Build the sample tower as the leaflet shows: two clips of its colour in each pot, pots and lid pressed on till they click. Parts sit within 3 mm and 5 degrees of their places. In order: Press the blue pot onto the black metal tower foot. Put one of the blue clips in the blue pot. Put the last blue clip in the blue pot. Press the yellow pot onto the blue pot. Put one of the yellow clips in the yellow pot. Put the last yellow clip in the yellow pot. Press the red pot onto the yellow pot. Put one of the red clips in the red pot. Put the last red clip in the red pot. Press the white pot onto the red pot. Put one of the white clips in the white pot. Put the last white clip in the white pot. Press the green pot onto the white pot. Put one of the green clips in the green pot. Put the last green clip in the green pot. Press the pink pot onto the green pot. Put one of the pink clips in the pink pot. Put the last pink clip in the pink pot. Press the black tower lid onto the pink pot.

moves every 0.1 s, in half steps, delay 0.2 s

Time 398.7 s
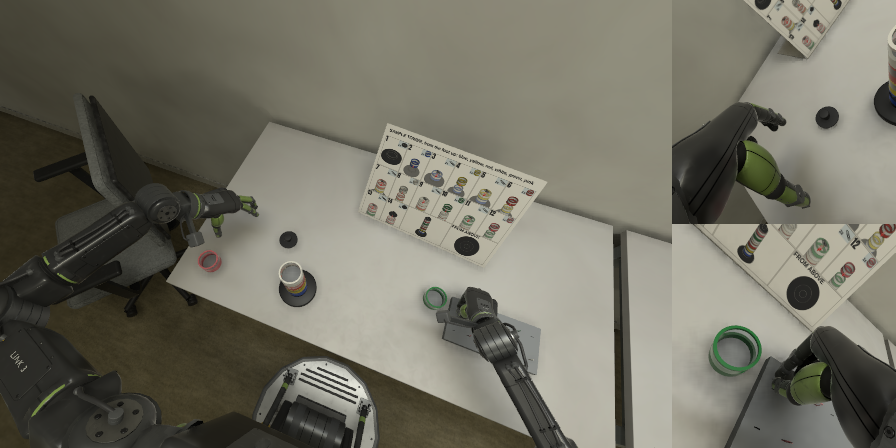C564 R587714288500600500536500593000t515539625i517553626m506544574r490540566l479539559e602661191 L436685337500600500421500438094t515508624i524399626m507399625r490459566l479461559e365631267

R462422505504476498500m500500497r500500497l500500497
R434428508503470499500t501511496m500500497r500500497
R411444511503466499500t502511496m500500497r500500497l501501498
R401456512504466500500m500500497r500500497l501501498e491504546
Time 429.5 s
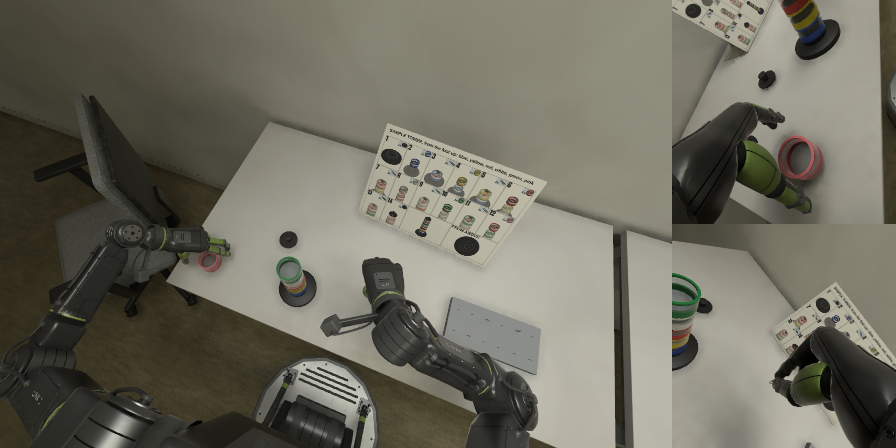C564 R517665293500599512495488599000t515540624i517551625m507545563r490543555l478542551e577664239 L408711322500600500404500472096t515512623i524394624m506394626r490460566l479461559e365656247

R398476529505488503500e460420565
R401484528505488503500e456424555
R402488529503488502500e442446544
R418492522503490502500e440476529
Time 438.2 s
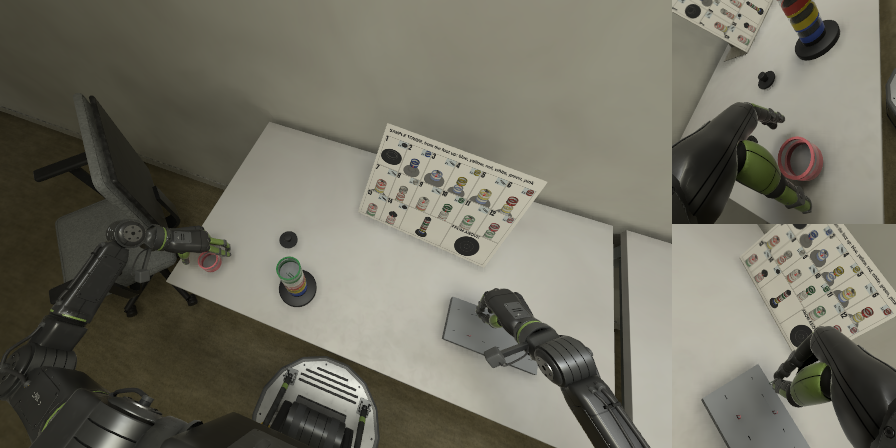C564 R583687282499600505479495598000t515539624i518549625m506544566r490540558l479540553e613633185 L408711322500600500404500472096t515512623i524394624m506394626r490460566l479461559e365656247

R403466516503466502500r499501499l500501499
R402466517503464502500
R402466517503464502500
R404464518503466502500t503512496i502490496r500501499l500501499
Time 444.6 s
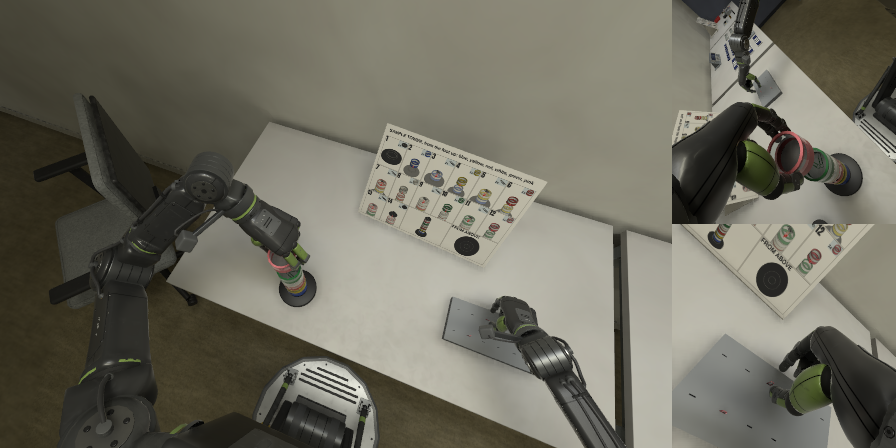C564 R606710280500600500535500594011t515529624i515566626m506543574r490540566l479539560e612640185 L474652302500600500411500545050t516485624i524420625m506420625r490457556l478458551e397646292

R498498499501500498500
hold
hold
hold
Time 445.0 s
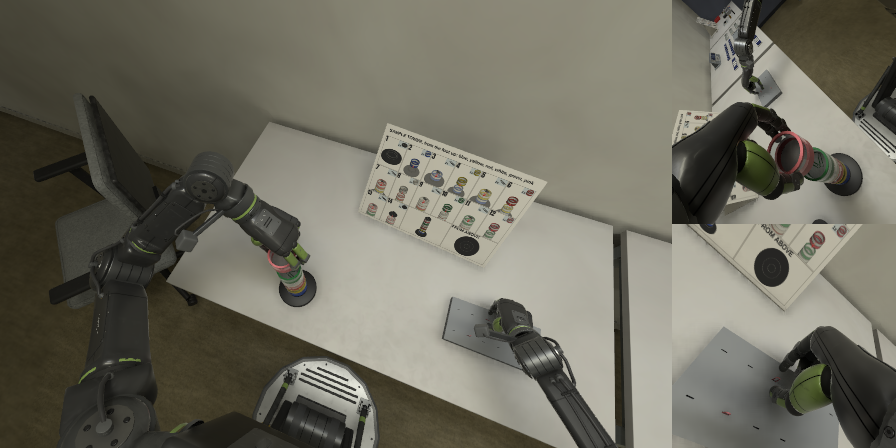C564 R606713281500600500537500593011t515529624i515566626m506543574r490540566l479539560e611641186 L474653303500600500411500545050t516485624i524420625m506420625r490457556l478458551e397646292

hold
R498496499
R496496500 L497500498
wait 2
L498498499
hold
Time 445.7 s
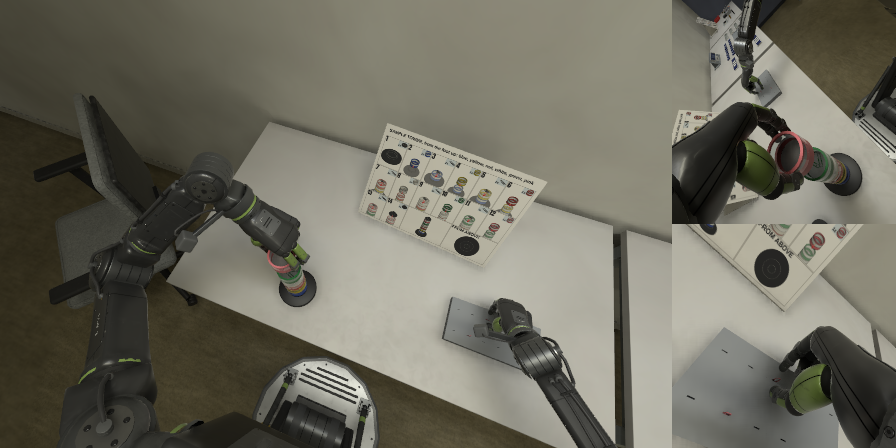C564 R606713281500600500537500593011t515529624i515566626m506543574r490540566l479539560e611641186 L474653303500600500411500545050t516485624i524420625m506420625r490457556l478458551e397646292

R501498498 L498512499
R501500498 L500536500
R501500498t500502499i500497499 L500552500
R499500497t501506498i501493498m500500499r500500498l500501498 L500552500
R499500497t500501500i500498500m500500501r499500500l500501500 L498540499
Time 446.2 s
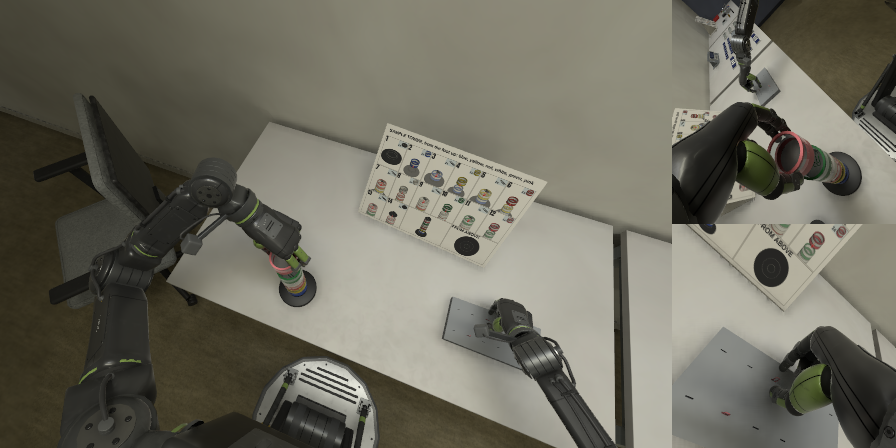C564 R606713281500600500537500593010t515529624i515565625m506543574r490540566l479539560e611641186 L474660303500600500411500545050t516485624i524420625m506420625r490457556l478458551e395649290

Rt500503500i500496500m500500499r500500499l500500499 L498522499
Rt500506499i501494498m500500497r500500497l500500497 L498512499
Rt500499501i500501501m500500501r500500501l500500501 L498508499
Ri499504501m500500502 L498506499
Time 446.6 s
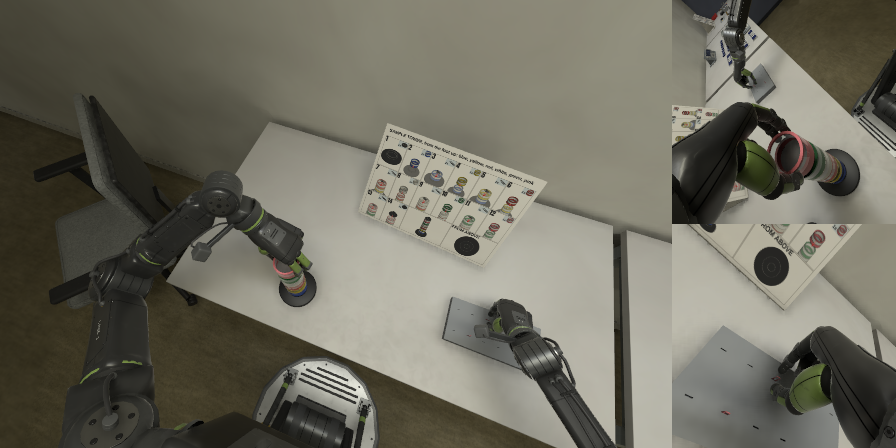C564 R606714280500600500537500593004t515533623i516560625m506543573r490540565l479539559e611641186 L474666303500600500411500545050t516485624i524420625m506420625r490457556l478458551e394651288

Rr500500502l500500502 L498506499
L498508499
L498508499
L498508499
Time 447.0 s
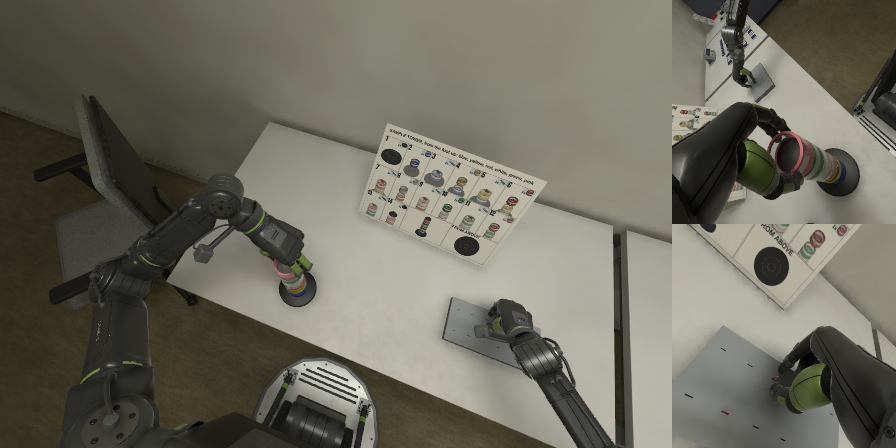C564 R606714280500600500537500593006t515531624i515562625m507543574r490540566l478539559e611641186 L474668303500600500411500545050t516485624i525420625m506420625r490457556l478458551e394652287

L498510499
hold
Lt502469492i497516497m500515496
Lt502467492i497517497
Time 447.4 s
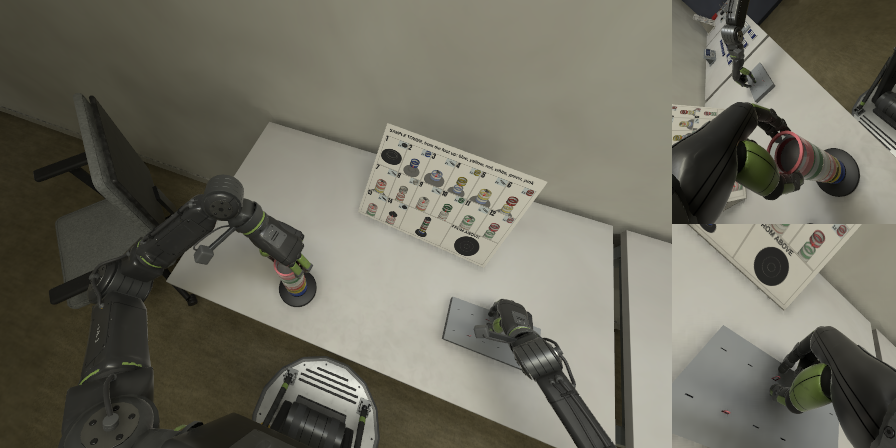C564 R606713280500600500537500593007t515531624i515562625m507543574r490540566l478539559e611641186 L474668303501600500411500545050t516485624i524420625m506421625r490457556l478458551e394653287

L498510499
Lt502465491i498517497m500516496
hold
hold
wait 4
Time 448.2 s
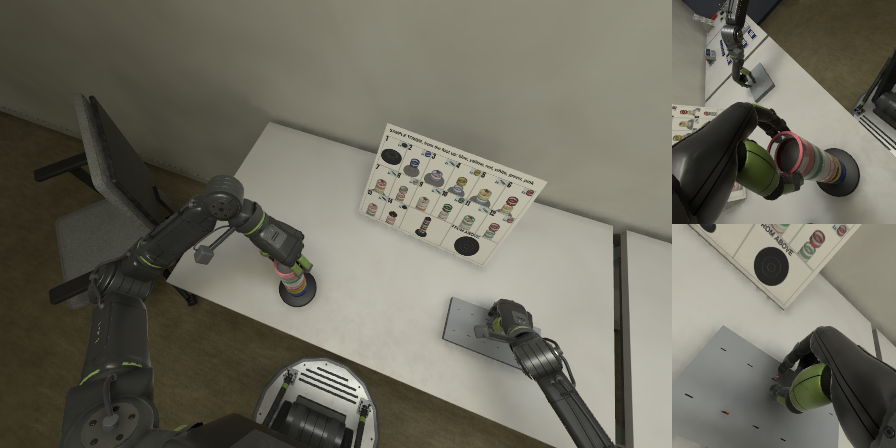C564 R606714280500600500537500593007t515531624i515562625m507543574r490540566l478539559e611641186 L474668303500600500411500545050t516486624i524421625m506421625r490457556l478458551e394653287

L497508501t501477496i498511499m500510498
Rt500506500i501496500 L497504501t500495500i500503500m500503500
L498502499t500502500i500499500m500499500
Ri501496500 L498494499t500503500i500497500m500497500
Rt500505500i500496500 L499472502500496500500t500507500i500494500m500493500r500500501l500500501
Rt500505500i500496500 L504450509500492500500t500503500i499497500m500496500r500501502l501502502
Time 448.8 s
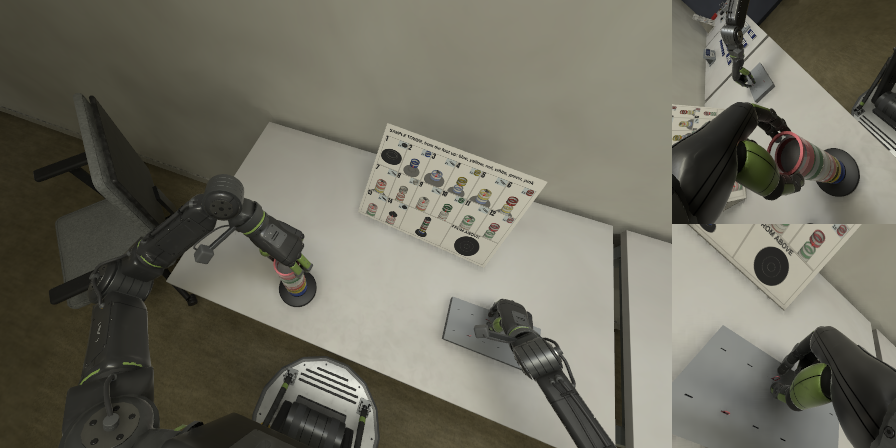C564 R606714280500600500537500593001t515535625i516560625m507543574r490540566l478539559e611641186 L474668303500600500411500545053t516487624i525420625m506420625r490457556l478458551e394653287

Rt500505500i500496500 L518452539500484500500t499504500i499496500m500496500r500501504l500502504
Rt500504500i501495500 L534470570500476500500i500498500m500499500l501502505
Rt500502500 L535504588500474500500t499501500i500499500r500501506l500501503
R498496499t500505498i501496498m500500499 L524536590501474498500r500501505
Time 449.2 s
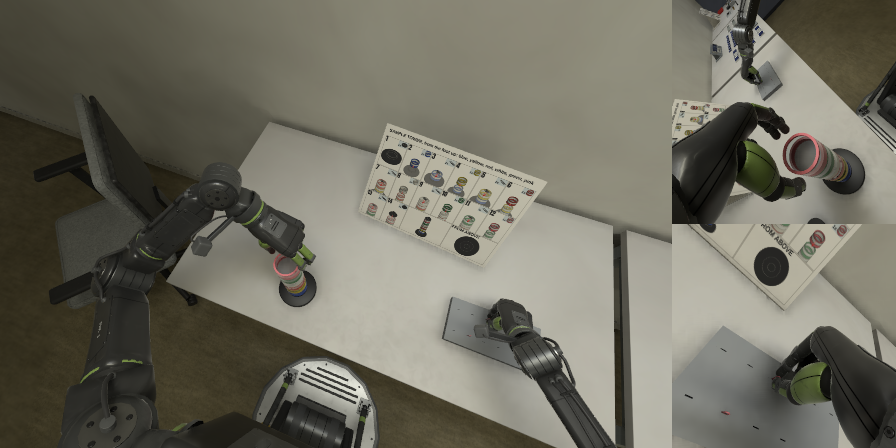C564 R606713280500600500537500593000t515540625i516555626m507543574r490540566l478539559e611641186 L476661307500600500408500539063t516492624i524415625m506414625r490458558l478460553e397649291

R496478500500498500500t501510496i501493496m500500497r500501498l501500498 L498564579501474498500r500501505l500500502
R493454500500494500500t501513495i501490496r500500497 L475580564503474499500r500500502
R476428501503482499500m500500497r500500497l501500497 L457590551503474499500r500500501
R450416505503470499500t501510496i502489496m500500497r500500497 L450592540503474499500l501500502
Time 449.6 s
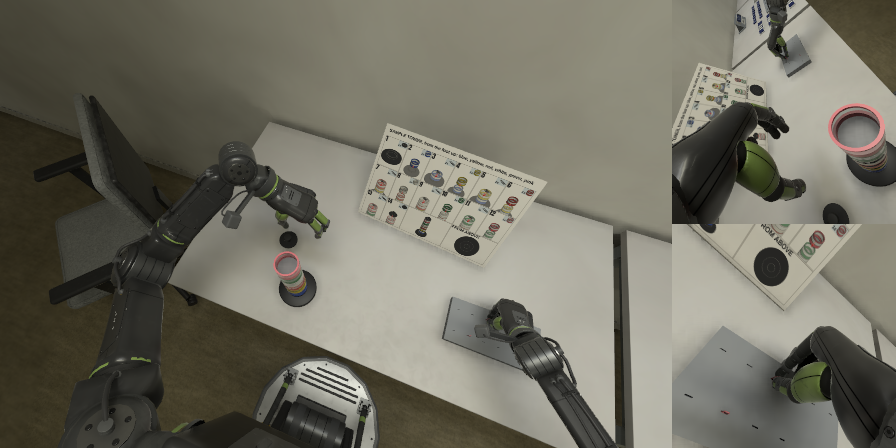C564 R606711281500600500535500594000t515542624i517554625m507543572r490540565l479539558e612639185 L481670327500600499402500518065t515493624i524413625m506414625r490460565l478461557e403652292

R425424510503464499500m500500497r500500497l501500498 L447594536502472501500
R410440517504464500500m500500497r500500497l500500498 L450594532500474500500
R402448517504464500500 L454598528500474500500
R401452516503464499500m500500497r500501497l500500498 L466596521503474499500
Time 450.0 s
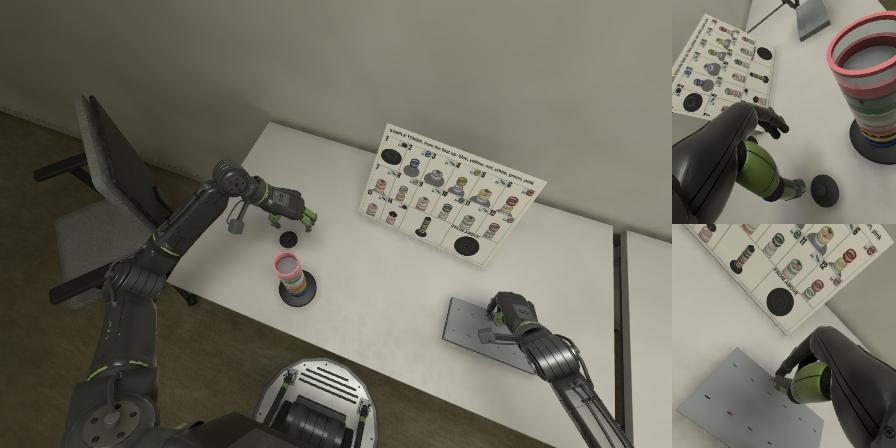C564 R597696282501600502517498598000t515542624i517553625m507543569r490540561l479539556e613635184 L472687336500600500400500500065t515493624i524413625m506414625r490460566l479461559e397656287

R399450515503464502500 L478586512502480501500
R399452515503464502500m500500497r500501498l500501498e497504550 L488566504502486501500
R400452514504464500500 L497536501
R402452515503464502500 L499510497
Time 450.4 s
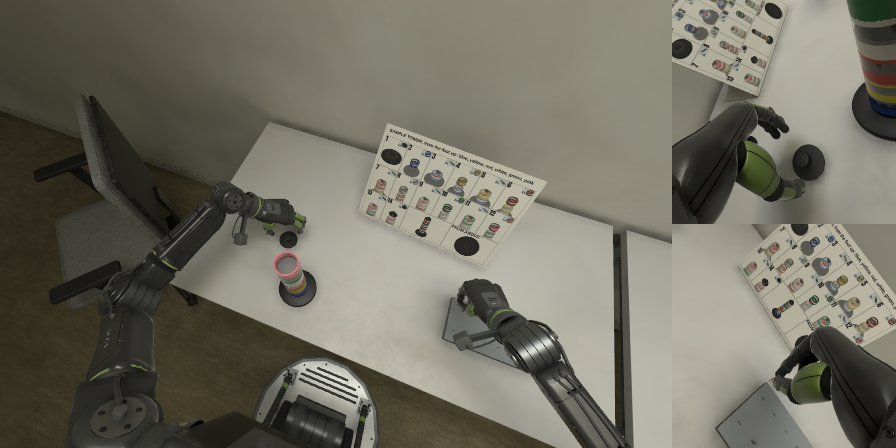C564 R572684287499600505487495599000t515542624i517553625m507544566r490541558l479540553e612637194 L465710341500600499402500481065t515493624i524413625m506414625r490460566l479461559e394664279

R402452517503464502500t502510496m500501498r499501499l500501499
R401452516503464502500 L499498497500498500500
R400452514503464502500
R399450515503464502500r500501499
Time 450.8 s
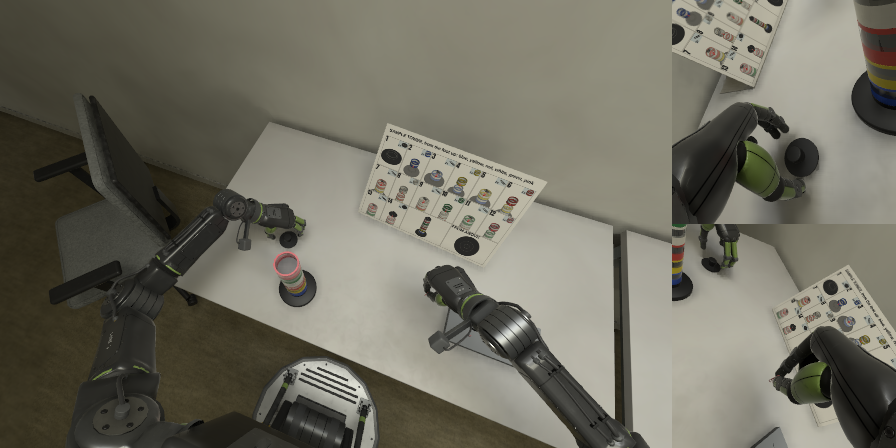C564 R550674291497600507460492591000t515542624i517553625m507544563r490542557l478541552e609639209 L464713341500600500402500479065t515493624i524413625m506414625r490460566l479461559e394665279

R401452516503464502500
R403452516502464504500
R402452515502464504500e454484582
R401452516504464505500e449480579
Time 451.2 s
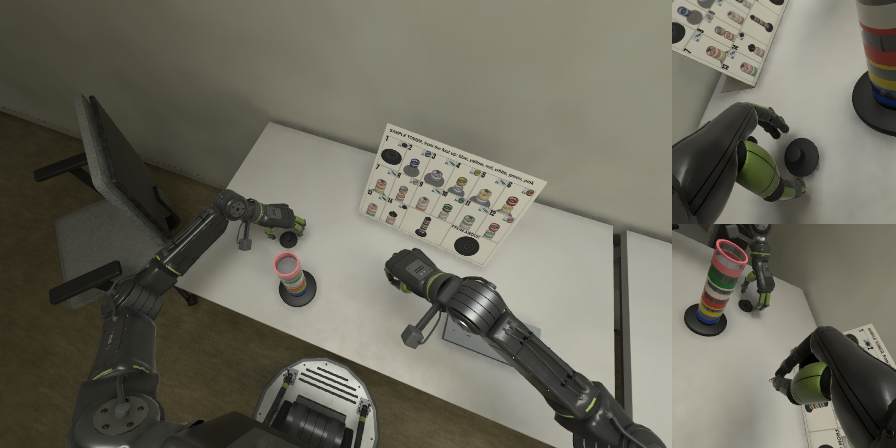C564 R531665295495600508440490579000t515542624i517553625m507545563r490542556l478541551e604638223 L464713341500600500402500478065t515493624i524413625m506414625r490460566l479461559e394665279

R399456515504464505500
R399460515502466504500
R398468517502466504500
R395474518502464504500
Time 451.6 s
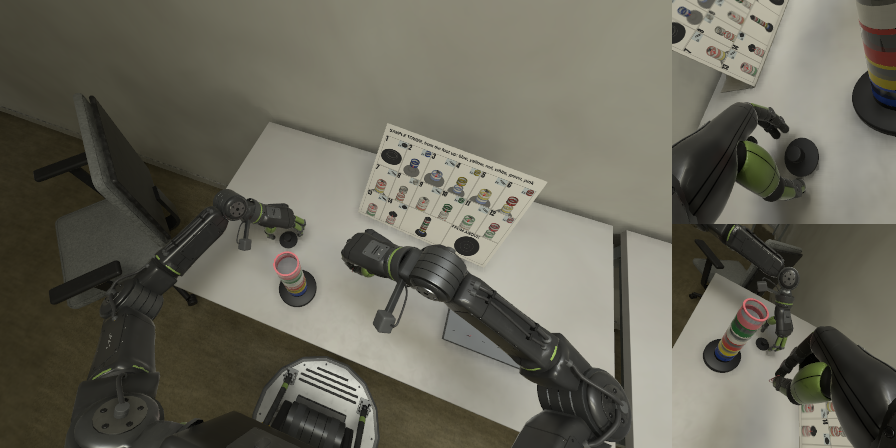C564 R509655299490599508420487559000t515542624i517553625m507545563r490542556l478541551e593635241 L464713341500600500402500478065t515493624i524413625m506414625r490460566l479461559e394664279

R395480518504464505500
R399484515504466505500
R417490512502472504500
R441494508501480503500
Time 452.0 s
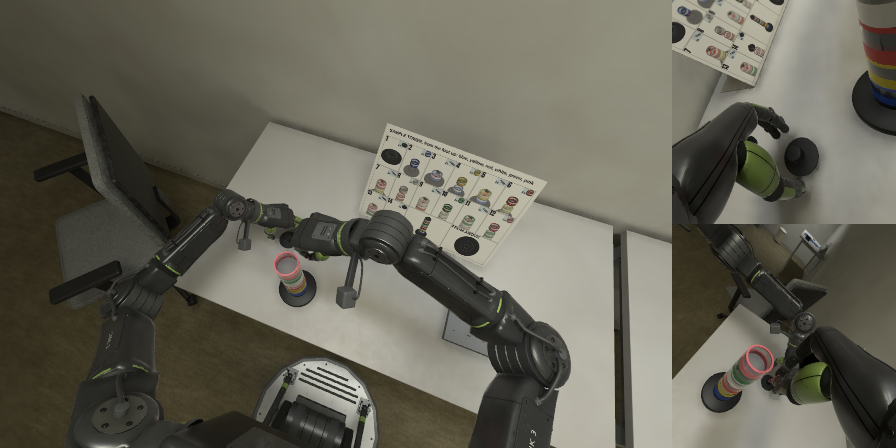C564 R485650303486599505408485535000t515542624i517553625m507545563r490542556l478541551e575633256 L464713341500600500402500479065t515493624i524413625m506414625r490460566l479461559e394664279

R472498504
R494498499
R503498495502500501500
hold
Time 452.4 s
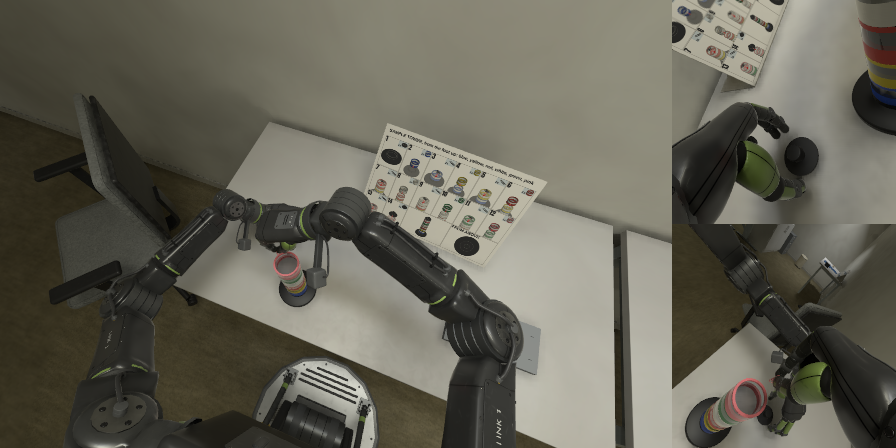C564 R471649306484599503403483520000t515542624i517553625m507545563r490542556l478541551e561632262 L464713341500600500402500478065t515493624i524413625m506414625r490460566l479461559e394664279

R501498498
hold
L501496498
hold
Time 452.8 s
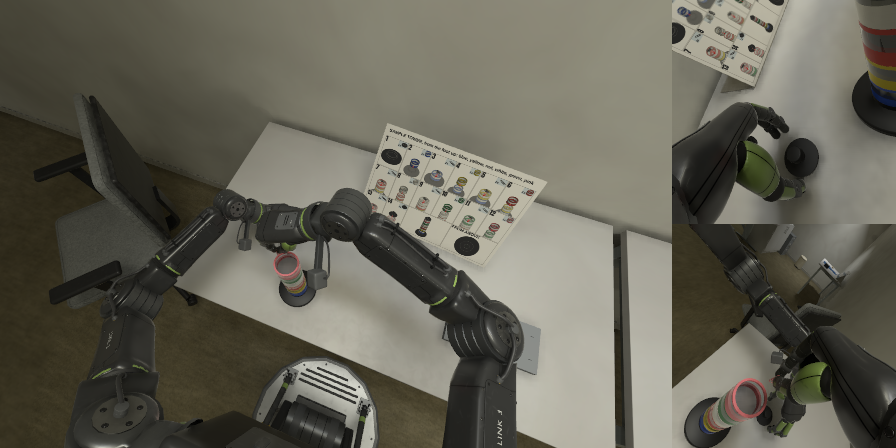C564 R471649306483599504404483520000t515542624i517553625m507545563r490542556l478541551e561632262 L464713341500600500402500479065t515493624i524413625m506414625r490460566l479461559e394665279

hold
hold
R508528486
R512560477e524534484
R512570481t503510497r500501500
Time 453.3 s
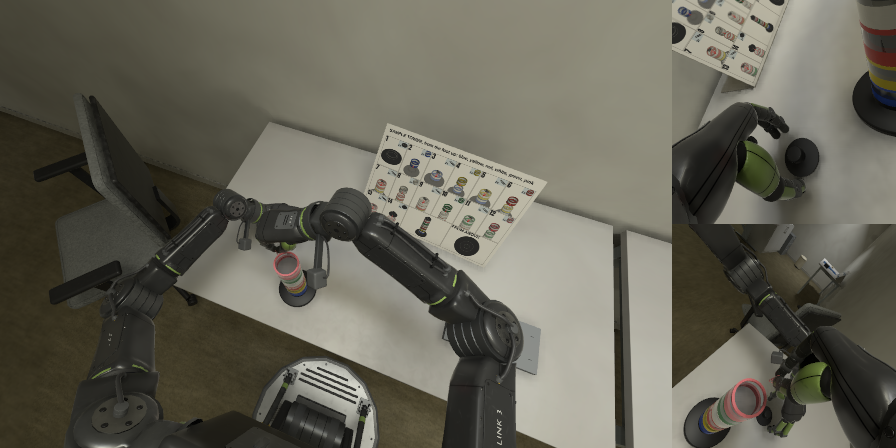C564 R471649306483599504404483520000t515542624i517553625m507545563r490542556l478541551e562634261 L464713341500600500402500479065t515493624i524413625m506414625r490460566l479461559e394664279

R507562488t502508498i501493497
R502536492t500503499i500498499r500500499
Rt500499500i500501500r500499500
Rt500497500i500503500
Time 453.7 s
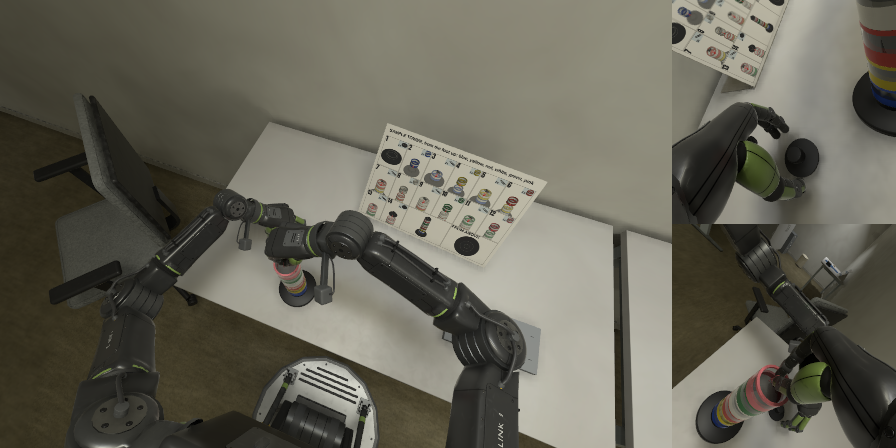C564 R473663303483599504404483520000t516542624i517553625m507545563r490543556l478541551e565640259 L465713341500600500402500479065t515493624i524413625m506414625r490460566l479461559e394665279

R502490497t500496500i500504500
R502472497500504500500 L502498497
R508456495500508500500t500494500i499505500m500499503r500499502l500499501
R536446487501518498500t500491500i499507500m500499504r500499504l500499503
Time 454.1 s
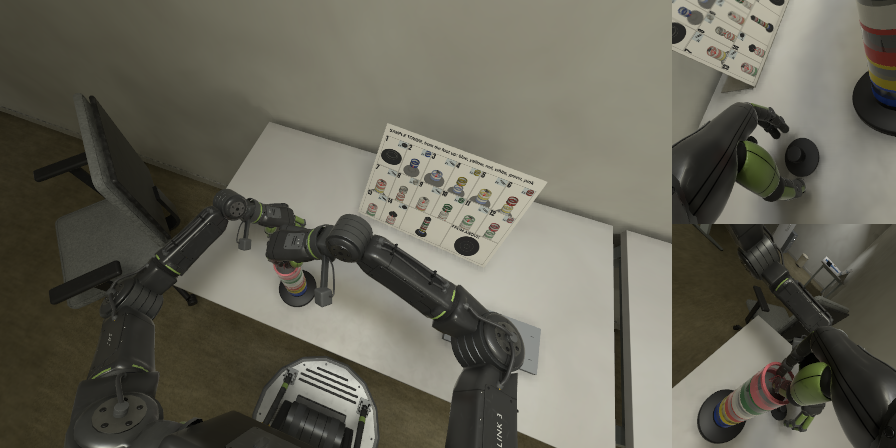C564 R473664303483599504404483520000t515539624i516556625m507545563r490542556l478541551e566641258 L464713341500600500402500478065t515493624i524413625m506414625r490460566l479461559e394665279

R566448480499530497500m500498506l501497504
R592470477498534496500t500495500m500500507r500499506l501499505
R605496478498536496500
R607518491498536496500m499501504r500500504l500501503
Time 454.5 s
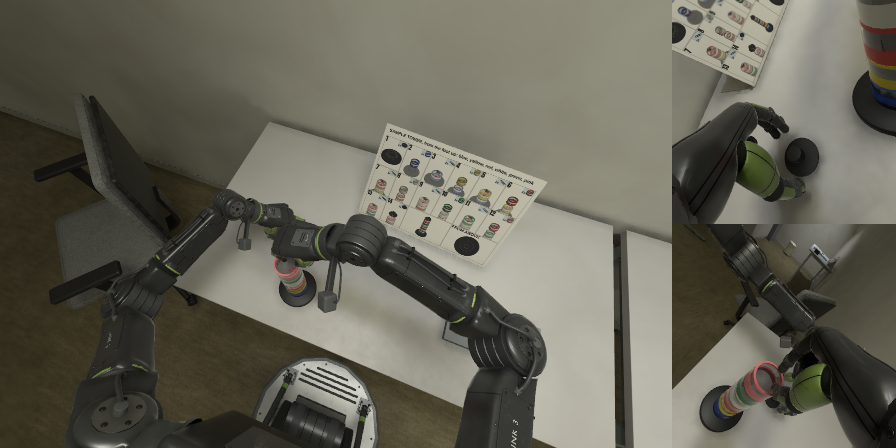C564 R481654301485599506407484533007t515531624i516563625m507543567r490541559l478540554e573635256 L464713341500600500402500479065t515493624i524413625m506414625r490460566l479461559e394665279

R603530505498536496500t500499500r500500502l500500502
R597540518497536498500m500500502r500500502e552510445
R594546527497536498500
R593550529498536496500m500500501
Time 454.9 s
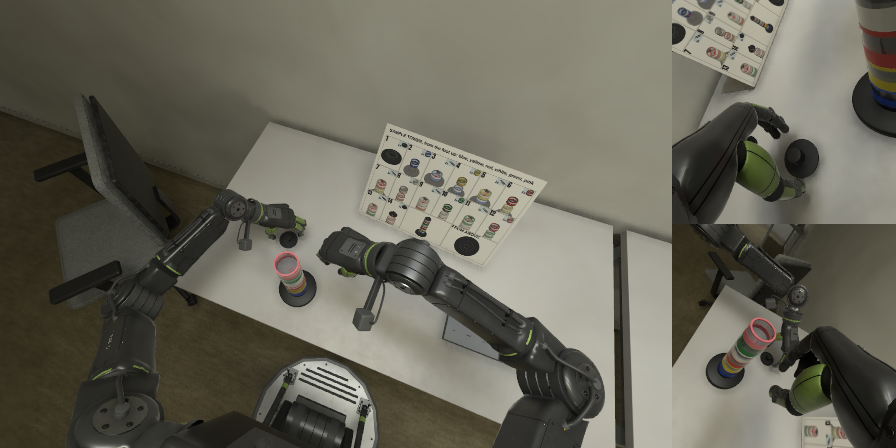C564 R504656299489599508420487558010t515529624i516565625m506544573r490540565l478539558e590636244 L465713341500600500402500479065t515493624i524413625m506414625r490460566l479461559e394665279

R593552529498536496500l501500501
R594554518498536496500
R594554504498536496500
R594552488497536498500
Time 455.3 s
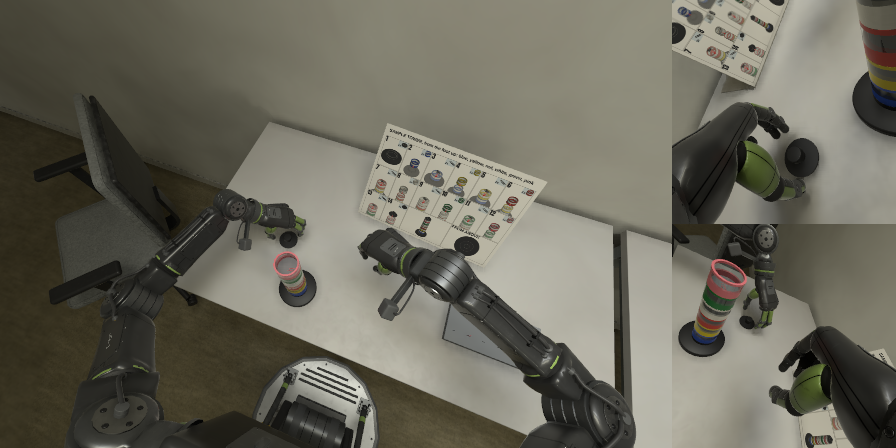C564 R527669306494599508441490580010t515529624i516565625m506543574r490540566l479539559e599640230 L465713341500600500402500478065t515493624i524413625m506414625r490460566l479461559e394664279

R593548475497536498500
R591546462497536498500
R588542453497536498500
R587542446497536498500e528492421
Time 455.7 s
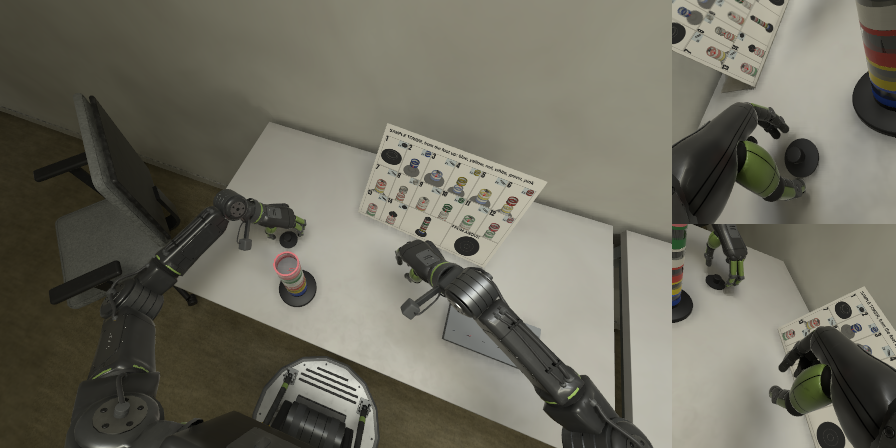C564 R545679304497600507462492592010t515529624i516565625m506543574r490540566l479539560e604643219 L465713341500600500402500479065t515493624i524413625m506414625r490460566l479461559e394664279

R584540439497536498500
R579538436497536498500
R580538434496536500500
R580538434496536500500
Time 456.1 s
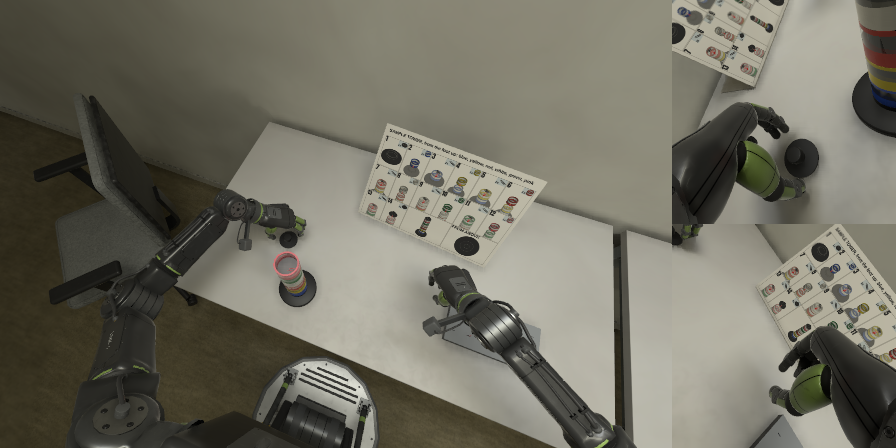C564 R565689292499600505489495599010t515529624i516565625m506543574r490540566l479539560e610642201 L465713341500600500402500479065t515493624i524413625m506414625r490460566l479461559e394665279

R579540433496536500500
R572552441496536500500
R562564449496534500500
R536566468497526501500
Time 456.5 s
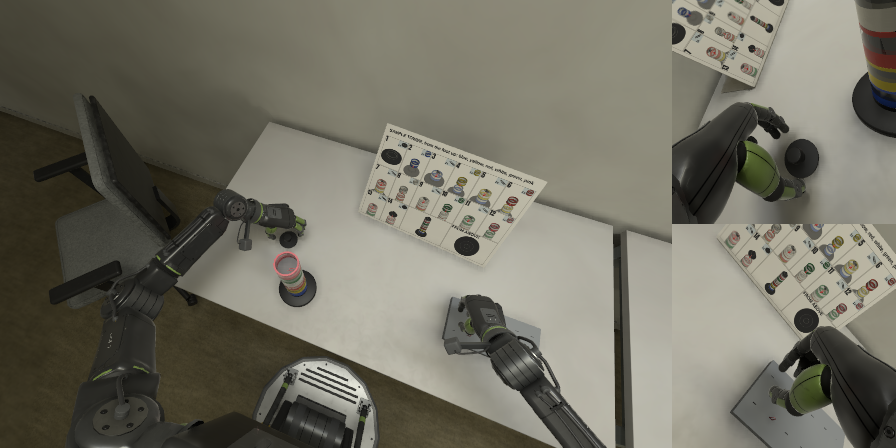C564 R584699276500600502520498598010t515528624i516565625m506543574r490540566l479539560e612637181 L465713341500600500402500479065t515493624i524413625m506414625r490460566l479461559e395665279

R514556485497518501500
R502530497
R498508499
hold
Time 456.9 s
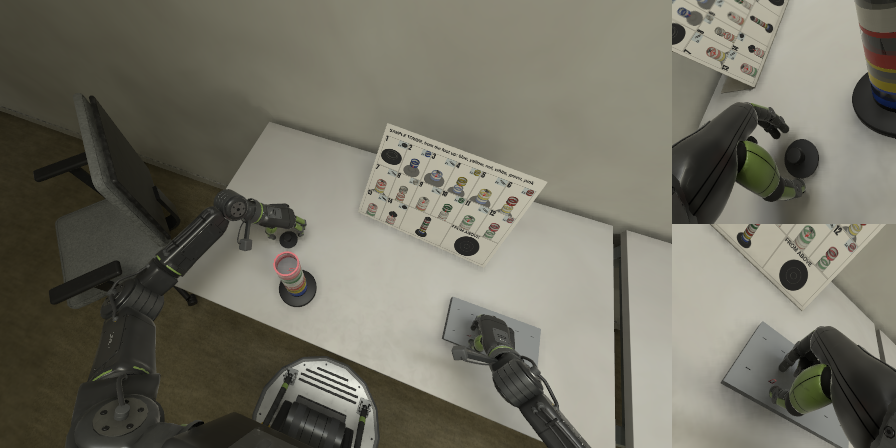C564 R591712270499600500536500593010t515528624i516565625m506543574r490540566l479539560e611640180 L465713341500600500402500479065t515493624i524413625m506414625r490460566l479461559e395665279

hold
R498500499
R498504499t500504500i500496500
hold
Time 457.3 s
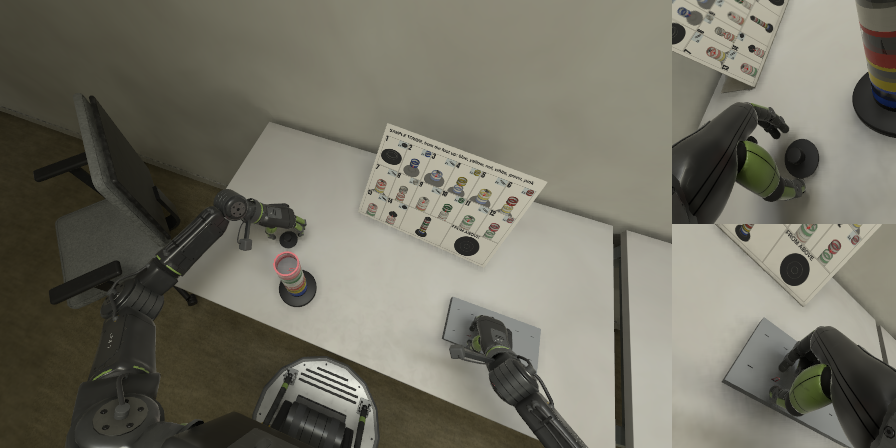C564 R591713270500600500536500593010t515528624i516565625m506543574r490540566l479539560e611640180 L465713341500600500402500479065t515493624i524413625m506414625r490460566l479461559e395665279

Rt500504500i500496500
Rt500504500i500496500
Ri500496500
Rt500503500i501495500
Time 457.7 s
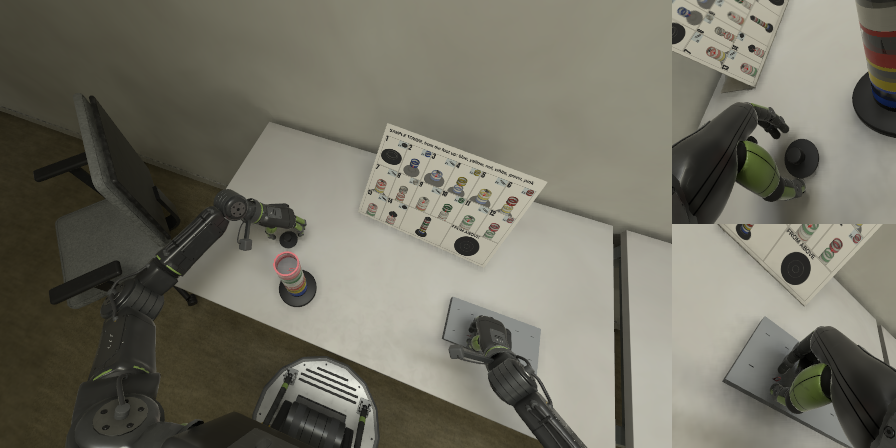C564 R591714270500600500536500593005t515532624i516561625m506543574r490540566l479539560e611640180 L465713341500600500402500478065t515493624i524413625m506414625r490460566l479461559e395665279

Rt500504500i501495500
Ri501495500
Rt499504500i500495500
Rt500504500
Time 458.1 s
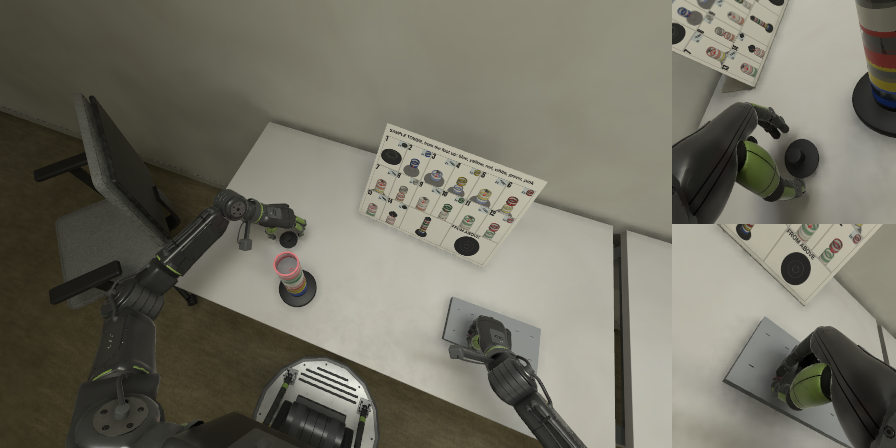C564 R591714270500600500536500593000t515536624i516556626m506543574r490540566l479539560e611640180 L465713341500600500402500479065t515493624i524413625m506414625r490460566l479461559e395665279

R498494499t500504500
R498476499t501502499i501495498
R494454499501494498500t501506498i502491497m500500498r500500498l500500498
R476432501503484499500t501511496i502487495m500500497r500500497
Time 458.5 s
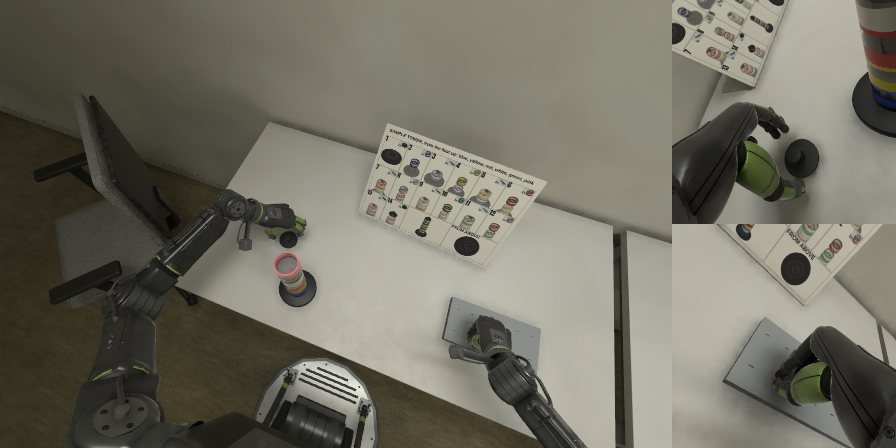C564 R591713270500600500536500593000t515539625i516553626m506543574r490540566l479539560e611640180 L465713341500600500402500479065t515493624i524413625m506414625r490460566l479461559e395665279

R450422505503476499500t501511496i502489496m500500497r500500497l501500497
R426428509503472499500t501512496m500500497r500500497
R408444512504470500500i502489496m500500497r500500497l501500497e502502532
R400454514504470500500t501511496m500500497r500500497
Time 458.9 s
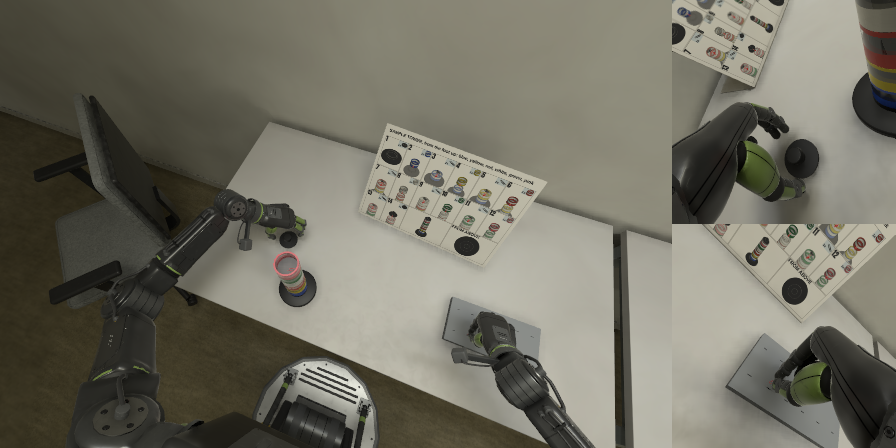C564 R584698271501600502524498597000t515540624i517551625m506544571r490540563l479539557e612636180 L465713341500600500402500479065t515493624i524413625m506414625r490460566l479461559e395665279

R397456514504470500500
R398456513504472500500m500500497r500500497l500500498
R400456514504472500500
R399456515504470500500t502510496m500500497l500501498
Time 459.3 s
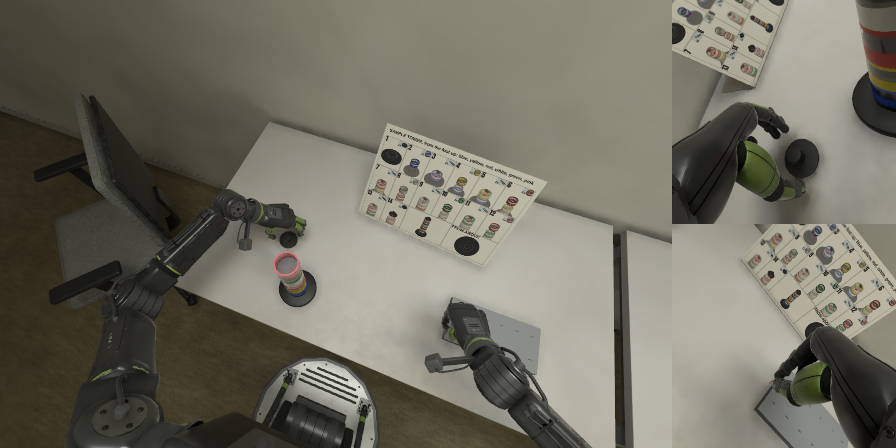C564 R562688275500600505501495600000t515540624i517551626m506544568r491540560l480539554e612640191 L465713341500600500402500479065t515493624i524413625m506414625r490460566l479461559e395665279

R401458519504470500500m500500497r499501498
R401456524503470502500
R401456524503472502500m500501499r500501499l500501499e465506598
R403456527503472502500
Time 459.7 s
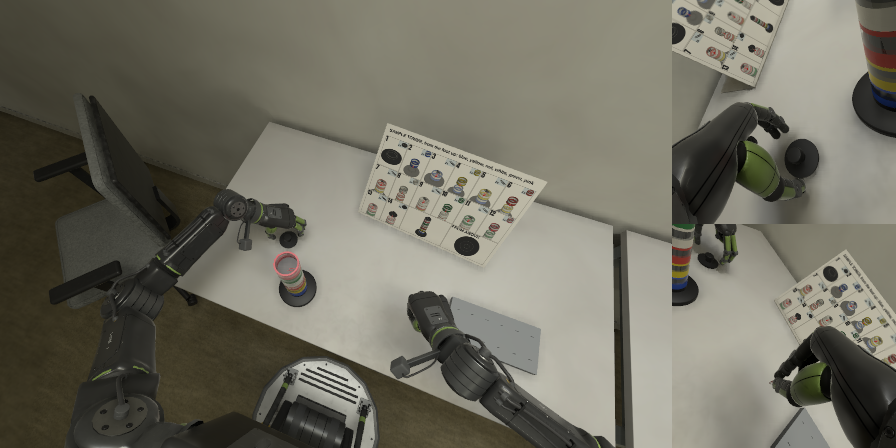C564 R540679279499600508479492597000t515540624i517551625m506544564r490540557l479540552e607645210 L465713341500600500402500479065t515493624i524413625m506414625r490460566l479461559e395665279

R405456528503472502500
R406456531503470502500r499502499l500501499
R406456531503470502500
R406456534505472503500
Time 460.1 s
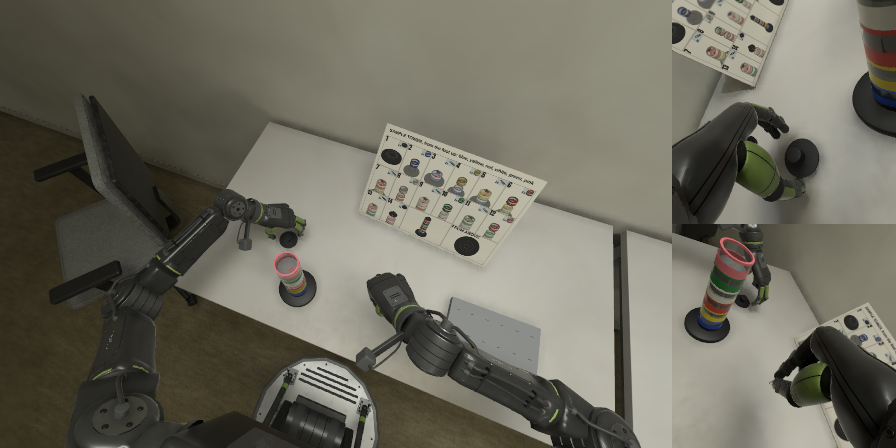C564 R518670286496599509458490590000t515540624i517551625m506545563r490541557l479541551e597645232 L465713341500600500402500479065t515493624i524413625m506414625r490460566l479461559e395665279

R410456536505472503500
R410456539505472503500
R409456540504470505500e434472561
R410456539504470505500
